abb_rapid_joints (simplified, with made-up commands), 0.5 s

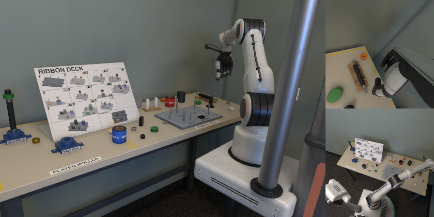R joints 47 39 63 -23 59 3, 586 -551 124, -4 15 -99, 48 -87 -15, 28, tips 23 32 154, 23 101 156, 9 62 105, -14 57 93, -30 56 84. Torso joints 428. Base. Camera -260 811 450, 66 -68 -32, -70 -71 5
MoveAbsJ [46.8,38.8,63.2,-22.5,58.5,2.7], v10, fine, tool0;
g_MoveTo 27.9;
Set_thumb [23.1,32.1,154.1];
Set_index [23.5,100.9,156.4];
Set_middle [8.6,61.7,105.3];
Set_ring [-14.0,56.7,93.5];
Set_little [-30.5,55.9,84.2];
Set_torso [428.0];
Set_base [0.0,0.0,0.0];

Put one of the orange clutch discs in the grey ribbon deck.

MoveAbsJ [45.9,49.3,55.2,-7.3,47.1,-19.5], v200, fine, tool0;
g_MoveTo 27.7;
Set_thumb [23.1,32.0,154.1];
Set_index [23.0,100.5,156.7];
Set_middle [8.7,61.7,105.2];
Set_ring [-14.1,57.0,93.8];
Set_little [-30.2,55.6,84.8];
Set_base [0.0,0.1,0.0];
